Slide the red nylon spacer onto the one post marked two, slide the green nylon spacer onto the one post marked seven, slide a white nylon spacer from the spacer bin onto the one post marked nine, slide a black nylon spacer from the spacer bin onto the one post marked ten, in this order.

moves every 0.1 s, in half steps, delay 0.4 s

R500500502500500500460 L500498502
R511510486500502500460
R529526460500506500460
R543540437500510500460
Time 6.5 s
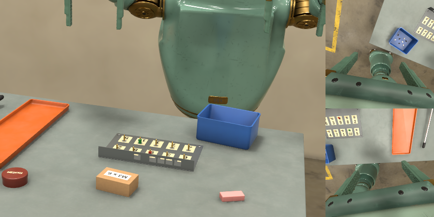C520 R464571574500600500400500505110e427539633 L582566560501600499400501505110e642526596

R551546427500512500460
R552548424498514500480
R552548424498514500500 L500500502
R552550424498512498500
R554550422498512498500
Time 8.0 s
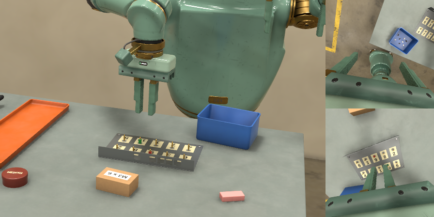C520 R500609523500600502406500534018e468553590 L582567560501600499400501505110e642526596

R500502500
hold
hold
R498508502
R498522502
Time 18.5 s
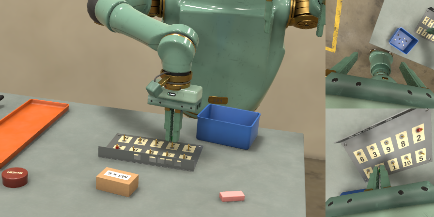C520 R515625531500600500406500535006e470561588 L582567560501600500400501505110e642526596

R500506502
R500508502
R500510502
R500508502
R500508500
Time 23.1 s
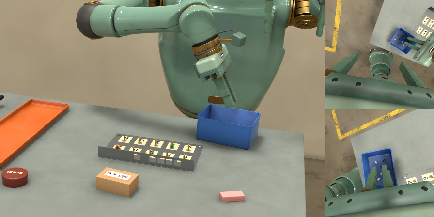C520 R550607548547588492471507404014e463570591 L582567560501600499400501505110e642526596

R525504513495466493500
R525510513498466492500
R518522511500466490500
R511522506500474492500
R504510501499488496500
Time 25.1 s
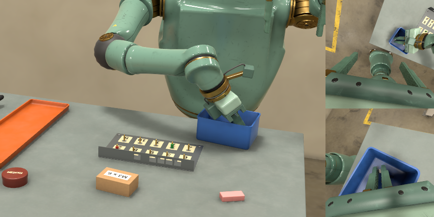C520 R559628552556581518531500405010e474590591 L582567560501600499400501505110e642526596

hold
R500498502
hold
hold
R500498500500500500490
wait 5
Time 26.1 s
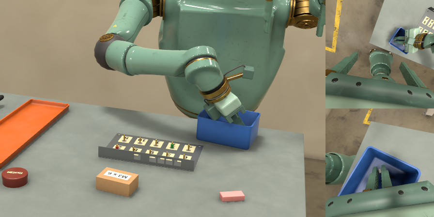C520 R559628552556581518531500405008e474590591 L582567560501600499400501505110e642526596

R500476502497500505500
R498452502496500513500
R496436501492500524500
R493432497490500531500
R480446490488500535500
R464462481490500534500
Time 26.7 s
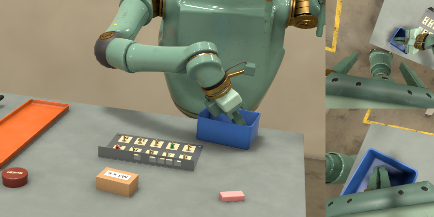C520 R559625552553583517531499405006e474589590 L582567560501600500400501505110e642526596

R455478476490502534500
R455490476488500535500
R450498471489500537500
R441500467489502537500
R436502464488502535500
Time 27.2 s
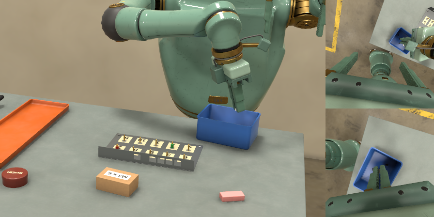C520 R553611549527596509531500405006e479570586 L582567560501600499400501505110e642526596

R434502464487500535500
R436502466489500537500
R436502466489500537500
R436502464488500535500
R436502464488500535500
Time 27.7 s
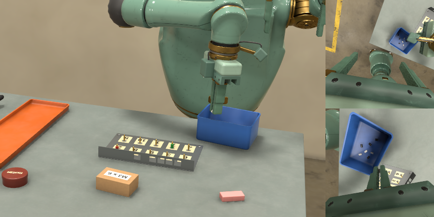C520 R537611540493600498530500405006e483561586 L582567560501600499400501505110e642526596

R436502464487500535500
R440504465487500535500
R445506470489500537500
R455510476489500537500
R461524479488500535500
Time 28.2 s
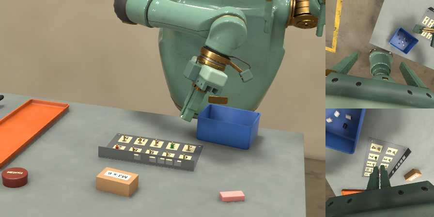C520 R519611530461591488530501404006e487558585 L582567560501600499400501505110e642526596

R463540479488500533500
R475550487490500531500
R491548496493500526500
R498530500495500515500 L500498502
R500510502
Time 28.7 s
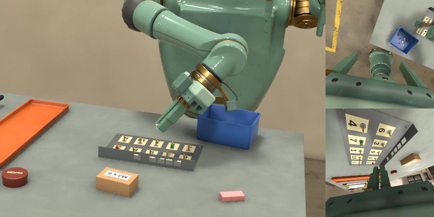C520 R505615522432571480529500404006e492562585 L582567560501600499400501505110e642525596

R500502502
hold
hold
R500504502
R499508504
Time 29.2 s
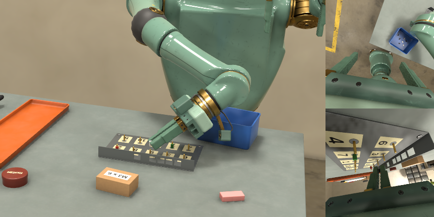C520 R503623521422559477529500404006e498571585 L582566560501600499400501505110e642525596

R499508504
R498506502
R500504502
R500502502
R500502500
R500502500
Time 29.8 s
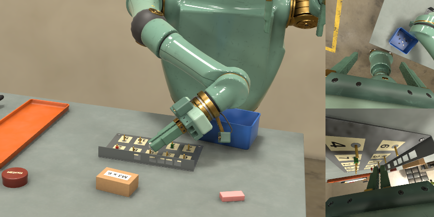C520 R503625521422559477529500404006e498572585 L582566560501600499400501505110e642525596

R500504502
R500504502
R500504500
R500504500
R500504502
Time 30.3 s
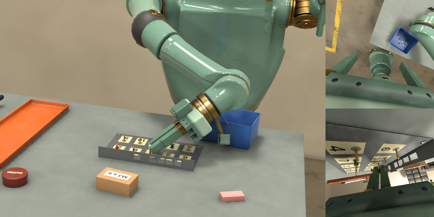C520 R503626521422559477529500404006e498573585 L582566560501600499400501505110e642525596

hold
hold
hold
R500498500500500500510
R500498500500500500508
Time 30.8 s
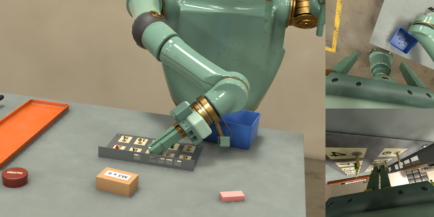C520 R503627521422559477529500404006e498574585 L582566560501600499400501505110e642525596

hold
R500498502
hold
hold
hold
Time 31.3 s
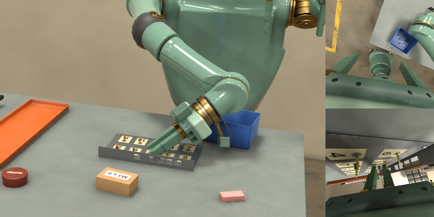C520 R503627521423559477529500404014e498574585 L582566560501600499400501505110e642525596

hold
R500476502501500494500e489476496
R503456506504502487500e479458496
R518456517506504478500
R534466526507504472500
R536478528506504468500
R534484526507504464500
R534486528507506464500
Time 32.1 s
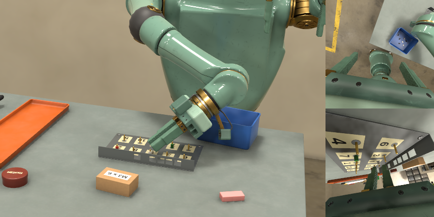C520 R503623521425562478528500404014e496569585 L582567560501600500400501505110e642526596

R539486531507506464500
R543486534507506464500
R545486534507506464500
R543486534507506464500
R544486536507504462500
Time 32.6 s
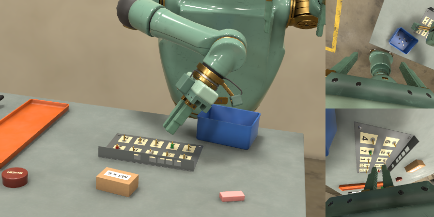C520 R513617528447583484524497403014e488561585 L582567560501600500400501505110e642526596

R546486536507504462500
R545486534507506464500
R545486534507506464500
R546486536507504464500
R546486536507504462500
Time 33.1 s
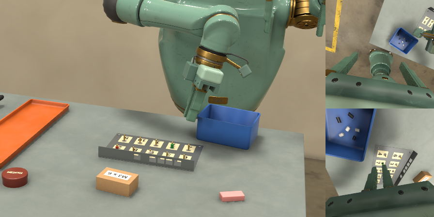C520 R525613537478597492519496402014e479558586 L582567560501600500400501505110e642526596

R543486534507504462500
R541486533509504464500
R536488530507504464500
R529494523507504464500
R522500518507506462500
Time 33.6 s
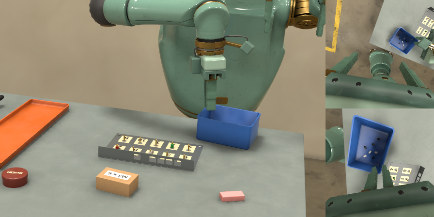C520 R537609546512599498513496401014e470562588 L582566560501600500400501505110e642526596

R526514519505506464500
R529526525504504467500
R520520517502502479500
hold
hold
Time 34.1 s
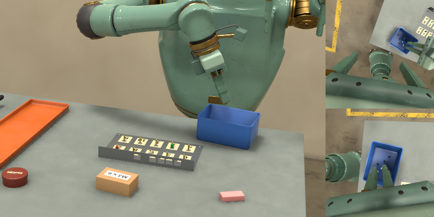C520 R546607553545589503507499400014e462572591 L582566560501600499400501505110e642526596

R500500502
hold
hold
R500500502
hold
R500500502
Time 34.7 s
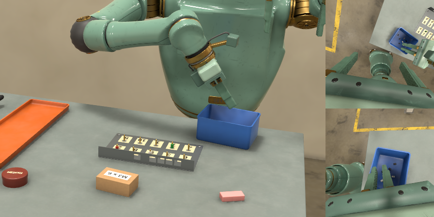C520 R551611556558581503505500400014e459581594 L582566560501600499400501505110e642526596

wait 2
R502520500500500500496
R502544500500502500500
R502556498
R500556498
R500546500
R500532502
R500518502
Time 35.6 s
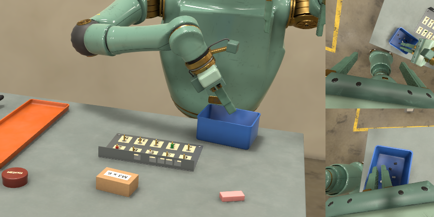C520 R551616556558581503504500400010e459584595 L582566560501600499400501505110e642526596

R500510502
R500506500
hold
R500502500
hold
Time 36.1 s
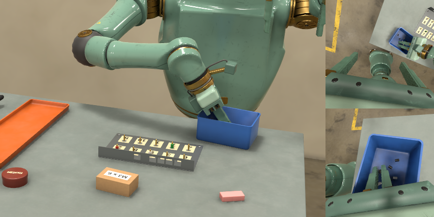C520 R551627556558581503504500400010e459590596 L582566560501600499400501505110e642526596

hold
hold
R500500500
hold
hold
R500498500500500500491
hold
R500500502
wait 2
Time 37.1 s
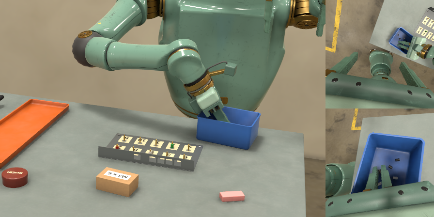C520 R551628556558581503504500400009e459591596 L582566560501600499400501505110e642526596

hold
R498478500499500506500
R498454500498502513500
R500440502498504523500
R496438501500506533500
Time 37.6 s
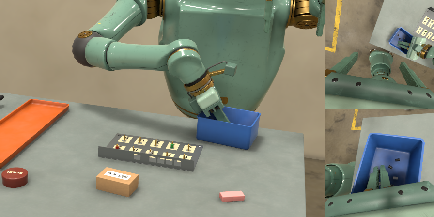C520 R551628556559581503504500400006e459591596 L582566560501600499400501505110e642526596

R480444494501506538500
R465458488501506538500
R458474486501506536500
R456488484503506536500
R450496483503506538500
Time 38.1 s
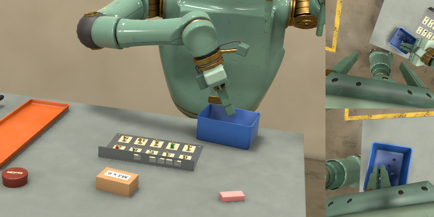C520 R550615556541591500501500400006e463577591 L582566560501600499400501505110e642526596

R443498481503506538500
R439500477503504536500
R436502476503506536500
R437502478503506536500
R437502478503506538500
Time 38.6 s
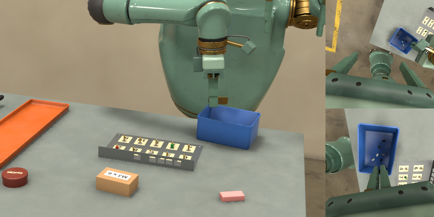C520 R537610551507600501495502400006e470560588 L582567560501600500400501505110e642526596

R437502478503506538500
R437504478503506538500
R437504478503506538500
R439504479503504536500
R448504482503504536500
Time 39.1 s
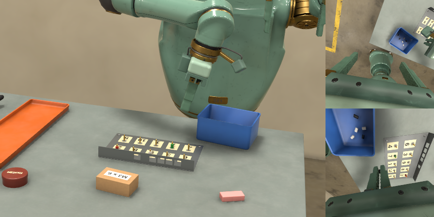C520 R520611545473596505488502401006e477553588 L582566560501600499400501505110e642526596

R460510485503506538500
R463526487505506538500
R463540487505504536500
R474550491507504533500
R489550496505504527500
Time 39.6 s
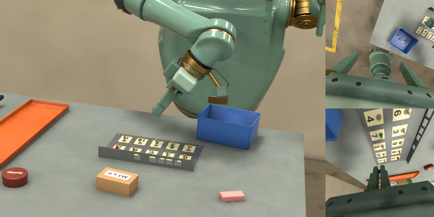C520 R504612539442581511482501402006e486552586 L582566560501600499400501505110e642526596

R500530500501502516500
hold
hold
R498502502
hold
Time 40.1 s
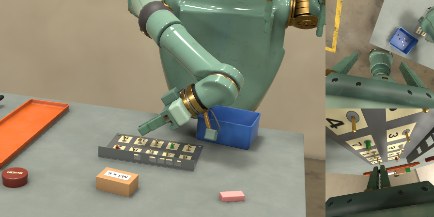C520 R497622536422559518477500403006e502566585 L582567560501600500400501505110e642526596

R500506502
R500508502
R500510502
R500510502
R500506502
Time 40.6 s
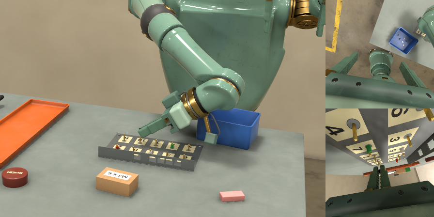C520 R497623536421559518477499403006e503568585 L582567560501600500400501505110e642526596

R500502502
R500502502
R500502500
R500502500
R500504502
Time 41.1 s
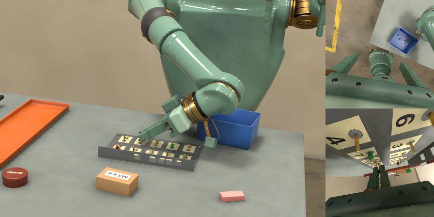C520 R497626537421559518477499403006e504570585 L582567560501600500400501505110e642526596

R500506502
R500506500
hold
R500500502
hold
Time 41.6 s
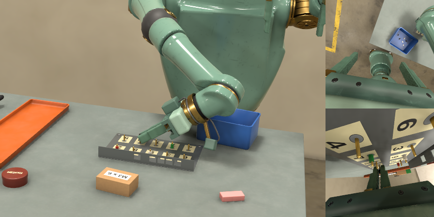C520 R497627537421559518477499403006e504571586 L582566560501600499400501505110e642526596

hold
R500498500502500500510
R500498500502500500508
R500500502
hold
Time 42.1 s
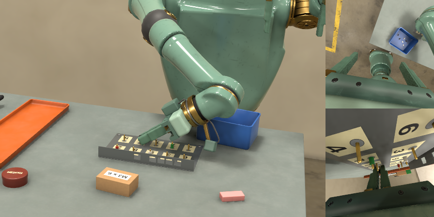C520 R497628537421559518477499403006e504572586 L582567560501600499400501505110e642526596

hold
hold
R500474502500500500516
R504448501498500498500
R512440500495500487500
R518442498495500474500
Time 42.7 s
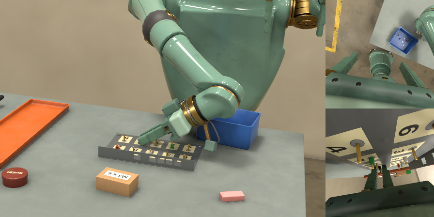C520 R497628537421559519477500403014e505572586 L582566560501600499400501505110e642526596

R524442495494500471500
R526442495494500469500
R526444495494500469500
R522446496495502473500
R512468500497502484500
